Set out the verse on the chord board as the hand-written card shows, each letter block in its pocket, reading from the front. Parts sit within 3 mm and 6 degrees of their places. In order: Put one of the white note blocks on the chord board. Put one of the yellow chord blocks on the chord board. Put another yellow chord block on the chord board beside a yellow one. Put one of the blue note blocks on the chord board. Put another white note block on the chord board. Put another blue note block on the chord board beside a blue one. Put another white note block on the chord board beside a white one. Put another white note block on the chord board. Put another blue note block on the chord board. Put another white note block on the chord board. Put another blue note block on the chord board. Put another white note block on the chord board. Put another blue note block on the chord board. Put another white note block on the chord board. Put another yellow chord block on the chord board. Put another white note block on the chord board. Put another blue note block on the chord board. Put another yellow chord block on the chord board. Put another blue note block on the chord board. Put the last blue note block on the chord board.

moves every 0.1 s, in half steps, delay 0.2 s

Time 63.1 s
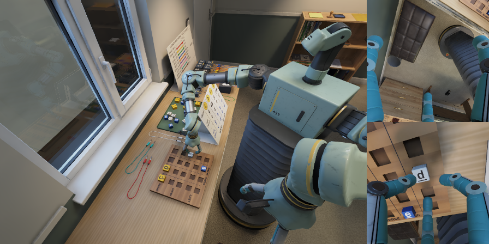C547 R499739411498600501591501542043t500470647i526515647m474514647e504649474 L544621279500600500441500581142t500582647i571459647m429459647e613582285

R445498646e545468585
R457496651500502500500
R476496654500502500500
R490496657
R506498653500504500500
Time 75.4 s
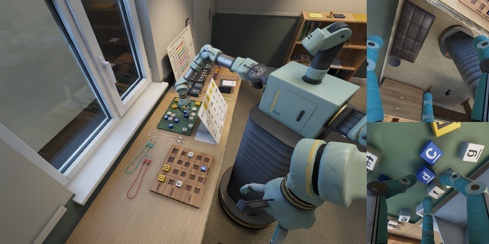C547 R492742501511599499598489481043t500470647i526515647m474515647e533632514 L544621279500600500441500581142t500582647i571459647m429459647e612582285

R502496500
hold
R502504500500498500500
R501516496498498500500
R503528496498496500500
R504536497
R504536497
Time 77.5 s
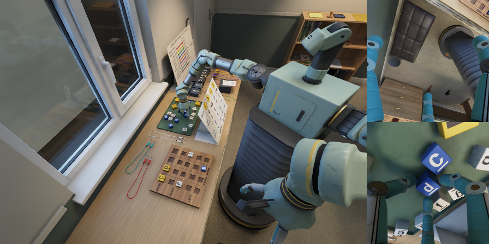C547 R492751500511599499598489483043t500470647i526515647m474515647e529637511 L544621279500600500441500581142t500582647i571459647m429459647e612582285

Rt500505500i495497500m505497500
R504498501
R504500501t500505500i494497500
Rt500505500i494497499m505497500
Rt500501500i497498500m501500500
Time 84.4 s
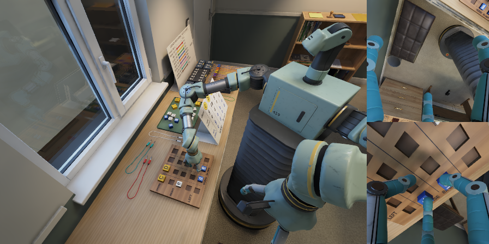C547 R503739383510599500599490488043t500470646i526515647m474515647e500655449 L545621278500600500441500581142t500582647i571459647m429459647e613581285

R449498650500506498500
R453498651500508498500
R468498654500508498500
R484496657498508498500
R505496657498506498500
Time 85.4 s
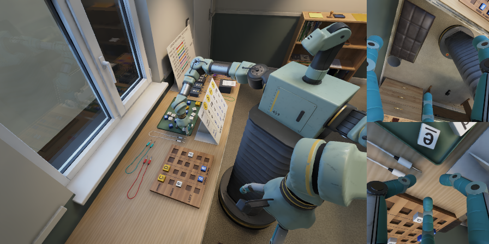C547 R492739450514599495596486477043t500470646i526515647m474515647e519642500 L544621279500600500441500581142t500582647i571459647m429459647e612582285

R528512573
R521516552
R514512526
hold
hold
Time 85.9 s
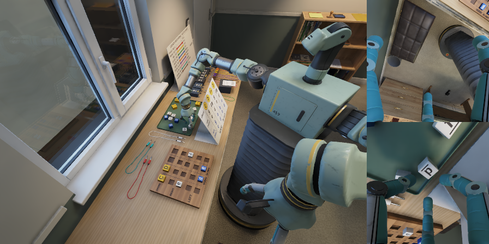C547 R499741470514599494595484475043t500470646i526515647m474515647e529636510 L544621279500600500441500581142t500582647i571459647m429459647e612582285

hold
hold
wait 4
R504510497
R504522497
R504536499
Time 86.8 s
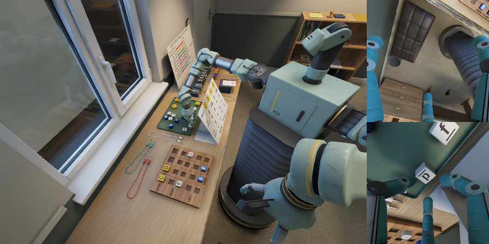C547 R499742472515599494595484475043t500470646i526515647m474515647e529636511 L544621279500600500441500581142t500582647i571459647m429459647e612582285

R502538500
R504536499
R504528499500502500500
R504516499
hold
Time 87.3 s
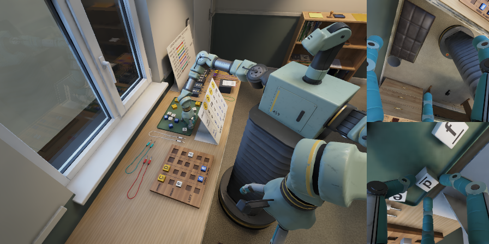C547 R499749472515599494595484475043t500470646i526515647m474515647e526639508 L544621279500600500441500581142t500582647i571459647m429459647e612582285

hold
hold
Rt500504500i496498500m504497500
Ri495497500m505497500
Rt500504500i495497500
Rt500504500i495497500m505497500
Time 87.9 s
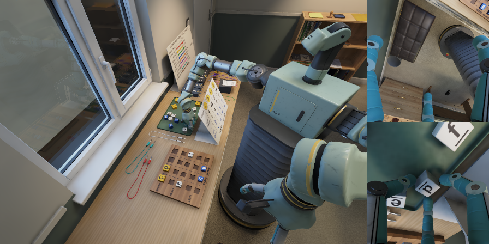C547 R499751472515599494595484474042t500471646i526514647m475515647e526641507 L544621279500600500441500581142t500582647i571459647m429459647e612582285

Rt500505500i495497499m505497499
Rt500502499i496498498m504498498
Rt500505498i492496496m508496496
hold
R502494500m507496497
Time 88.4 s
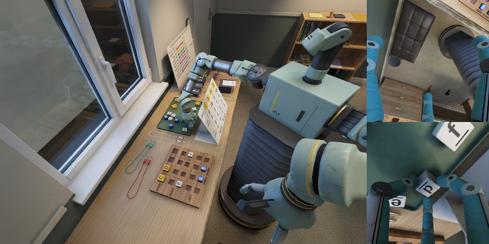C547 R499751472515599494595484474033t500475647i521512647m479512647e526641507 L544621279500600500441500581142t500582647i571459647m429459647e612582285

R502480500
R500462498500498500500
R494442487500490502500
R482432472499476504500
R465442448495450507500
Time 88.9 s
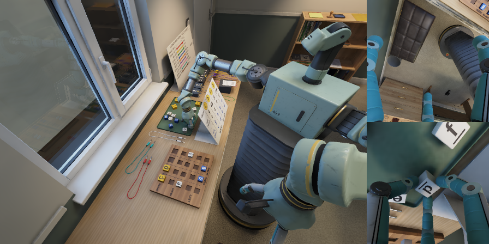C547 R499748471515599494595484475032t500475647i521511646m479511646e526639508 L544621279500600500441500581142t500582647i571459647m429459647e612582285

R450458428491426509500
R446478412491408511500e453520452
R447488406492402513500
R455494403494400515500
R465494402496400515500
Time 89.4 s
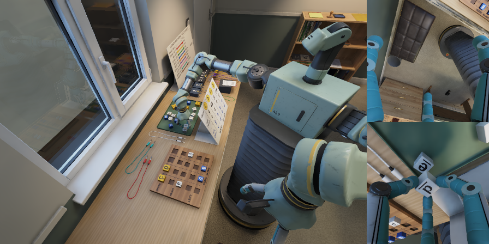C547 R490739458511599495597490520032t500475647i521511646m479511646e523639505 L544621279500600500441500581142t500582647i571459647m429459647e612582285

R477496402496400515500
R485496401498400512500
R495498400500402512500
R501496397500402512500
R505496399501402510500
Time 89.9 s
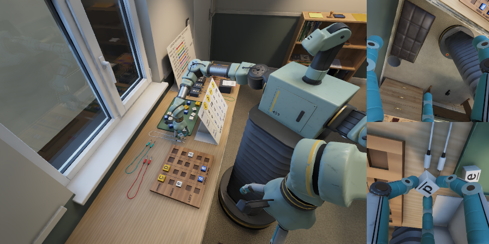C547 R482739437504600498557500582032t500475647i521511646m479511646e513644492 L544621279500600500441500581142t500582647i571459647m429459647e612582285

R507496398501400510500e458502415
R509496398505400509500e460500408
R511496398506400511500e463498406
R513496397507402509500
R513496397507402509500
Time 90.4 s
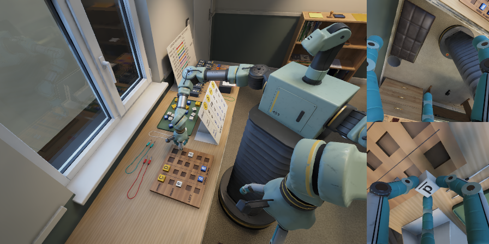C547 R482739415497600500486500599032t500475647i521511646m479511646e505645476 L544621279500600500441500581142t500582647i571459647m429459647e612582285

R511496398509402509500
R511498398511400509500
R511500398513400508500
R511502398513402506500t500506498i494497498
R511506404513412506500
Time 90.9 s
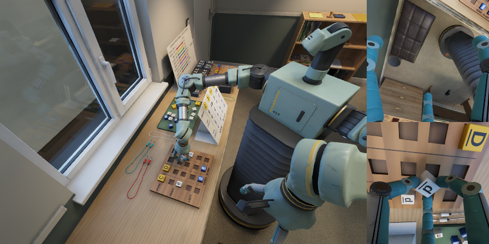C547 R484739393490599502423491563032t500475647i521511646m479511646e498645455 L544621278500600500441500581142t500582647i571459647m429459647e613581285

R511514414511424505500
R508524440508450503500
R505528465504474501500
R502522488
R504512497
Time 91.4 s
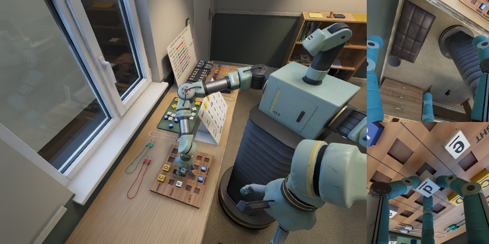C547 R485742375485599503402485511032t500475647i521511647m480512646e498644433 L545621278500600500441500581142t500582647i571459647m429459647e613581285

hold
R502498502
hold
hold
R500498502500500498500
R499502504497502496500
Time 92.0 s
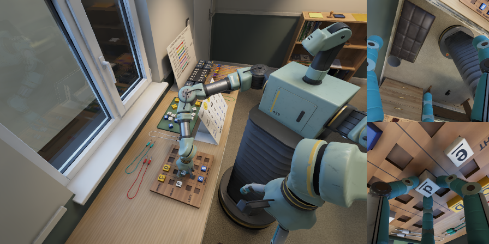C547 R485745374485599503402485509032t500475647i521511647m480512646e498647430 L545621278500600500441500581142t500582647i571459647m429459647e613581285

R499504506
R501504504499502496500
R502506502
R502506502
R504508501
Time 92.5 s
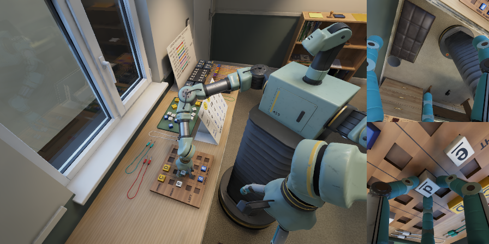C547 R484746374487599502401487510032t500475647i521511647m480512646e498647431 L544621278500600500441500581142t500582647i571459647m429459647e613581285

R504506501
hold
hold
hold
hold
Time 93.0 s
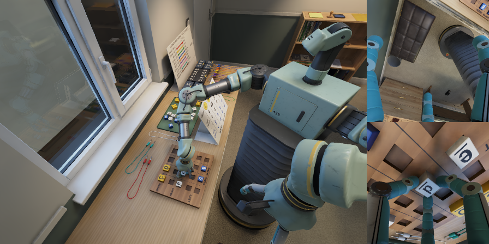C547 R485748374488599503401487511032t500475647i521511647m480512646e499649431 L545621278500600500441500581142t500582647i571459647m429459647e613581285

hold
R500496502
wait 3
R502498502t500504498i495498498m505497498
R502500502t500501499i498499499m502499499
Rt500499500i501500500m499500500
R502500502t500498500i502501500m498501500
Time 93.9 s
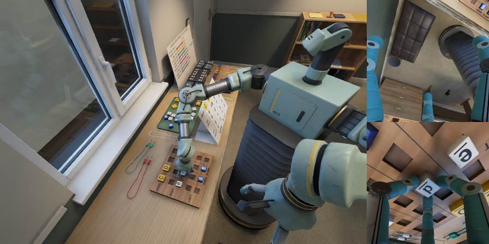C547 R484748374488599503401487511032t500475646i521512647m479512646e499649431 L545621278500600500441500581142t500582647i571459647m429459647e613581285

R502496502t500497500i503502500m497502500
R502490502t500496500i503502500m497502500
R502474502t500497500i503502500m497502500
R503460506
R500452534498504500500i501501500
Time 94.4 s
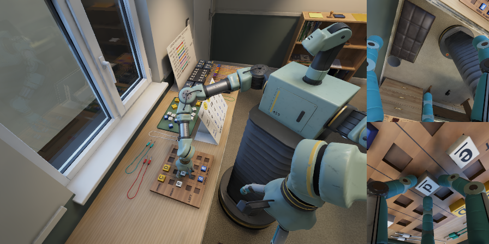C547 R484747374488599503401487511040t500471646i524513647m476514647e499649431 L544621278500600500441500581142t500582647i571459647m429459647e613581285

R499454569498510498500
R497466611497518496500
R496480640497524492500
R495490658497528492500
R495496664497530492500
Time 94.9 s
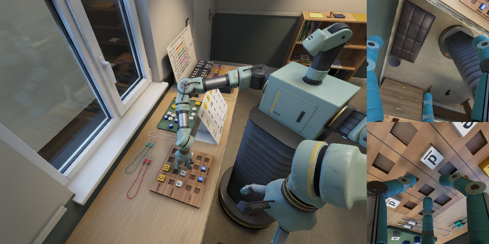C547 R484739386489599502402488517043t500470646i526514647m474515647e497642442 L545621278500600500441500581142t500582647i571459647m429459647e613581285

R495496664497532492500
R497498664497532490500
R499496662497532490500
R501498661499530492500
R507496662499530492500
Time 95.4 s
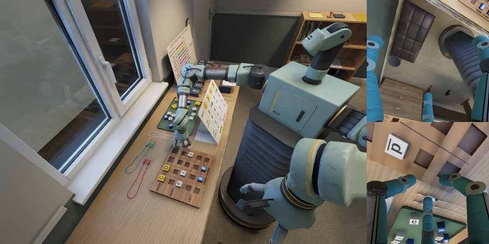C547 R483739422495600501408495540043t500470646i526514647m474515647e503640474 L544621279500600500441500581142t500582647i571459647m429459647e613581285

R515498661499530492500
R529496660499532492500
R541498658501532492500
R551496655501532492500
R558496652501530492500
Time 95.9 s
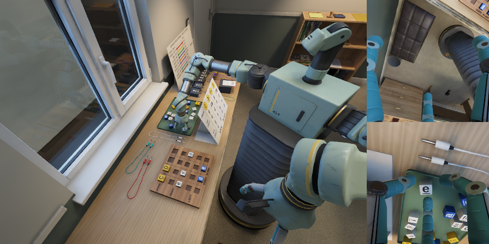C547 R486739457502600500420502560043t500470646i526514647m474515647e518637500 L544621279500600500441500581142t500582647i571459647m429459647e612582285

R560498647501528492500
R559498640501528492500e580486556
R553502624501524492500e566492544
R546506603501520494500
R534514574501512496500
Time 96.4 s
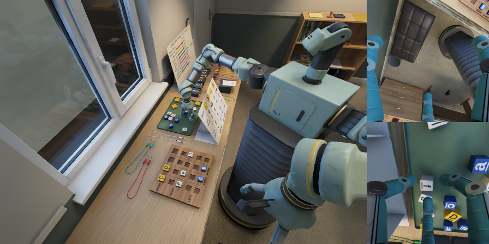C547 R499739489508600499435506576043t500470646i526515647m474515647e537633517 L544621279500600500441500581142t500582647i571459647m429459647e612582285

R525518551
R514512526
hold
hold
hold
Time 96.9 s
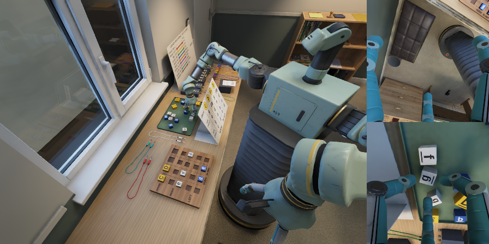C547 R504742503510599499441507580043t500470646i526515647m474515647e544632521 L544621279500600500441500581142t500582647i571459647m429459647e612582285

hold
hold
R502498498
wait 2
R504496497
hold
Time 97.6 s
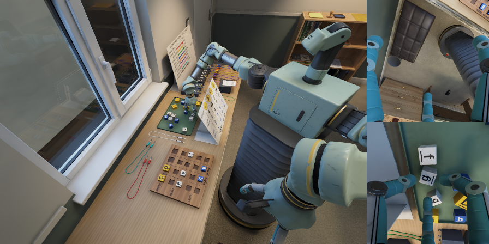C547 R504742503510599499441507580043t500470646i526515647m474515647e544632521 L544621279500600500441500581142t500582647i571459647m429459647e612582285

hold
hold
R504510499
R504522499
R504534499
R502536502
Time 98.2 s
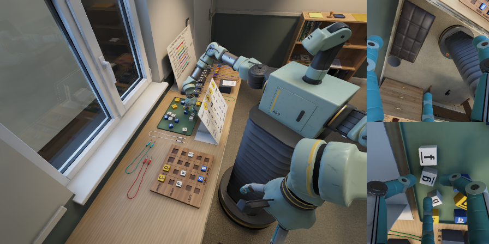C547 R505743502510599499441507580043t500470646i526515647m474515647e544632521 L544621279500600500441500581142t500582647i571459647m429459647e612582285

R502534500e461506477
R502526500e467504478
R504514499
hold
hold
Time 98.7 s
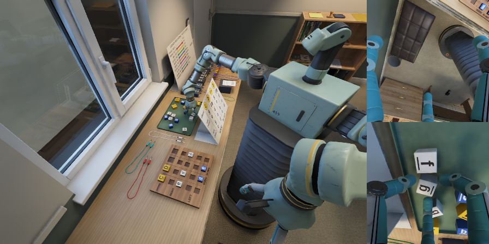C547 R505751503511599499441507580043t500470646i526515647m474515647e537634517 L544621279500600500441500581142t500582647i571459647m429459647e612582285

hold
R504498499t500504500i496498500m504498500
R502500498i495498500
Rt500504500i495497500m504498500
R502500500t500504500i495497500m505497500
Rt500504500i495497500
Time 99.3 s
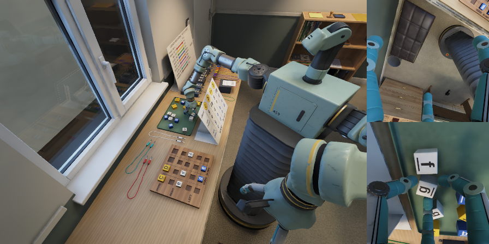C547 R505751502510599499441507580036t500473646i522513647m477513647e536634516 L544621279500600500441500581142t500582647i571459647m429459647e612582285

R504496499t500501500i497498499m503499499
R504480499t500504498i493496496m506497497
R502460498500502500500t500505498i492496496m507496497
R496438484500506502500e527478519 Le494504503
R489430463500516502500i493496497m506497497
R476440426504538501500
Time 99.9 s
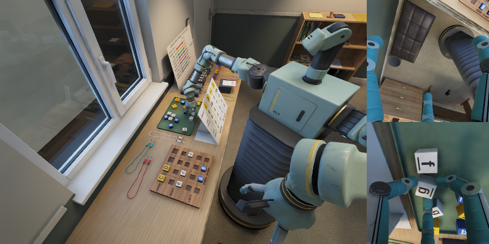C547 R505749502510599499441507580032t500475646i520512647m479512647e538633517 L544621279500600500441500581142t500582647i571459647m429459647e612582285

R460460392504560503500
R450480365506578503500t500503499i495497498m504499499
R445492356507586505500m505498499
R446496354507590505500t500504498i494496497m505498498
R448496353505590505500t500505498i493496497m507497497
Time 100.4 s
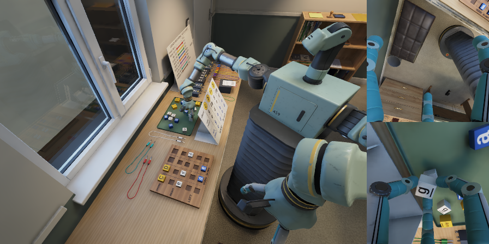C547 R498739486508600498468504595032t500475646i520512647m479512646e536632516 L545621279500600500441500581142t500582647i571459647m429459647e612582285

R450496353503590506500
R454496353503592506500m506497498e419530408
R458496350501592506500
R462494350501592508500
R468496349501592506500
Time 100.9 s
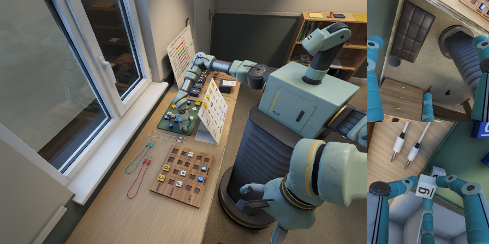C547 R486739455504600498534500594032t500475646i521512647m479512646e520639501 L544621279500600500441500581142t500582647i571459647m429459647e612582285

R472496346499592506500
R478498346499592506500
R480496347497590506500
R482496347497590504500
R482496347495590505500
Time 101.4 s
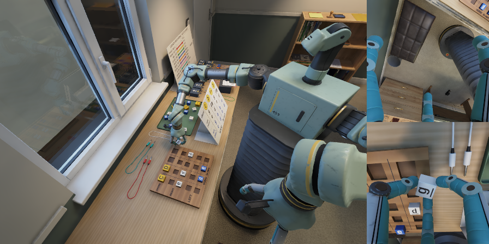C547 R477739422498600498585502552032t500475646i521512647m479512646e506646479 L544621278500600500441500581142t500582647i571459647m429459647e612582285

R482496345495592505500
R482496347493590505500e484524351
R480498351493588505500
R482500361493582505500
R486508379495568505500
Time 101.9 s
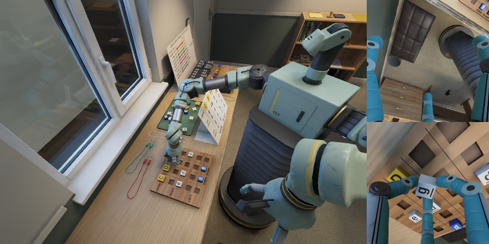C547 R472739388494600498599506487032t500475646i521512647m479512646e500653451 L544621278500600500441500581142t500582647i571459647m429459647e612582285

R491516402495550505500
R494524436496528503500
R498528466
R500522488
R502512498500500502500
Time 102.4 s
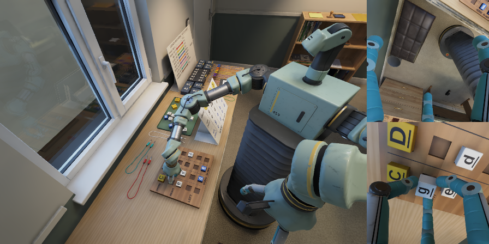C547 R468742363490599498582507443032t500475646i521512647m479512646e502658425 L545621278500600500441500581142t500582647i571459647m429459647e613582285

hold
hold
hold
hold
hold
R503496504
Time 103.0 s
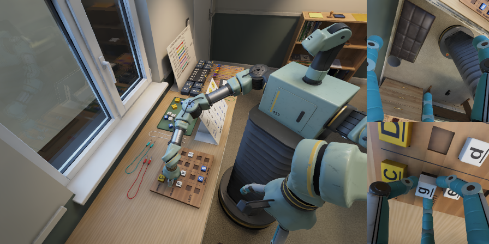C547 R468745361489599498581508442032t500475646i521512647m479512646e503660422 L545621278500600500441500581142t500582647i571459647m429459647e613582285

hold
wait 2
R504498501500502498500
R504500501501504496500
R504502501
R504504501
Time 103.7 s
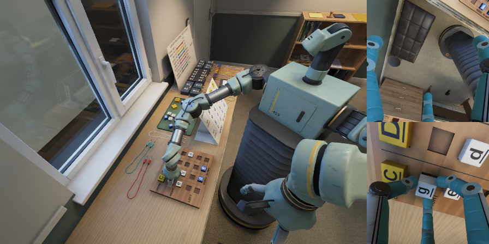C547 R468745362490599498581507441032t500475646i521512647m479512646e503660422 L545621278500600500441500581142t500582647i571459647m429459647e613582285

R502506502
R502506502
R502506502
R503506504
hold
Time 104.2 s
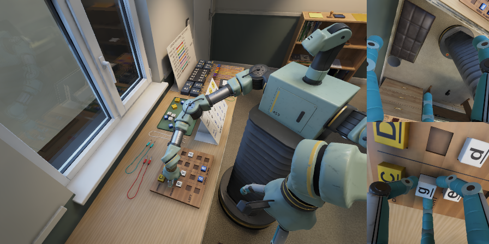C547 R468747362491600499580506441032t500475646i521512647m479512646e504661421 L545621278500600500441500581142t500582647i571459647m429459647e613582285

R504500501
hold
hold
hold
R502498502t500504499i495496498m505499499
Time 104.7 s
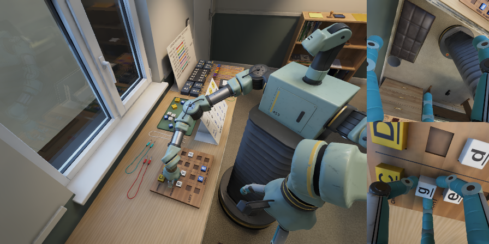C547 R468748362491600499580506441032t500475646i521512647m479512646e504662421 L545621278500600500441500581142t500582647i571459647m429459647e613582285

Rt500501500i498499500m502500500
R502500502t500499500i501500500m499500500
Rt500498500i502501500m498501500
R502496502t500497500i503502500m497501500
R502488502t500497500m497502500
R502474502t500498500i503502500m497502500
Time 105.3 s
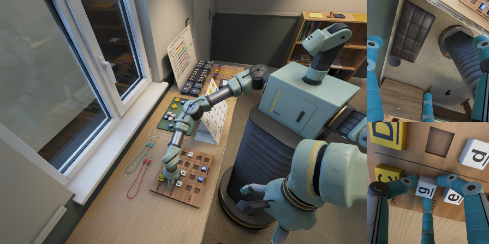C547 R468748362491600499580506441036t500473646i522513647m478513647e504662420 L545621278500600500441500581142t500582647i571459647m429459647e613582285

R503460508
R504452532500504500500t500499500
R504452564500510500500
R503462602498520498500
R503476633497528496500
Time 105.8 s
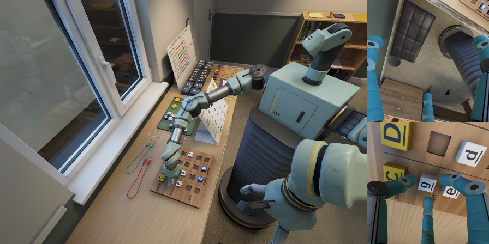C547 R468742364491600499580506440043t500471646i526515647m474515647e503659423 L545621278500600500441500581142t500582647i571459647m429459647e613582285

R502488651497534496500
R505496659497536496500
R505498659497538496500
R505498659499538494500
R505496657499536494500
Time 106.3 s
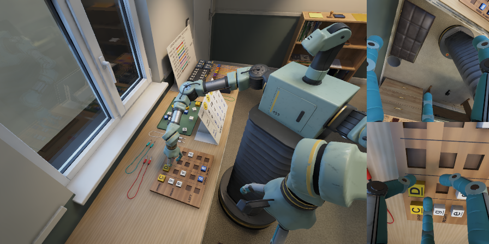C547 R469739393493600499564504424043t500470646i526515647m474515647e500655451 L544621279500600500441500581142t500582647i571459647m429459647e613582285

R505498659499536496500
R505496657499536496500
R505498659499536496500
R505496657499536496500
R505496659499536496500
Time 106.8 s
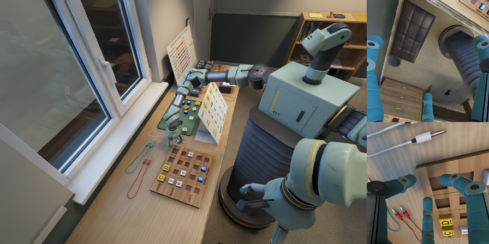C547 R470739428496600500541501409043t500470646i526515647m474515647e508651480 L544621279500600500441500581142t500582647i571459647m429459647e612582285

R505496657500536498500
R505496657500538498500
R504498651500536498500
R503498645500534498500
R503502627500528498500
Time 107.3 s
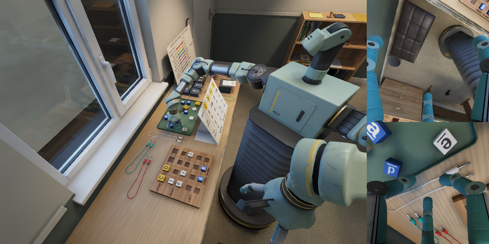C547 R471739462498600500515500401043t500470646i526515647m474515647e519645499 L544621279500600500441500581142t500582647i571459647m429459647e612582285

R504506606502522498500
R504512576502514498500
R505516552
R503512526500504500500
R504506512
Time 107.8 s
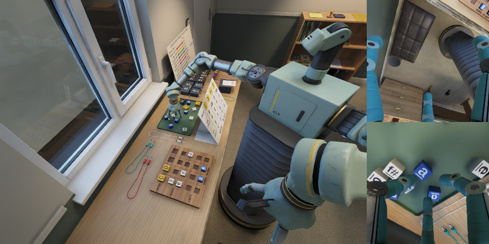C547 R471740486500600500497500400043t500470646i526515647m474515647e525640507 L544621279500600500441500581142t500582647i571459647m429459647e612582285

hold
hold
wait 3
R503496496
hold
hold
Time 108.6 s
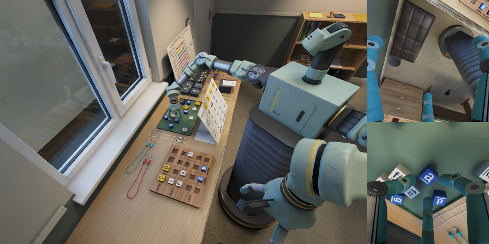C547 R471742489500600500495500400043t500470646i526515647m474515647e525640507 L544621279500600500441500581142t500582647i571459647m429459647e612582285

hold
hold
R502510500
R502522500
R502534500
R502536500
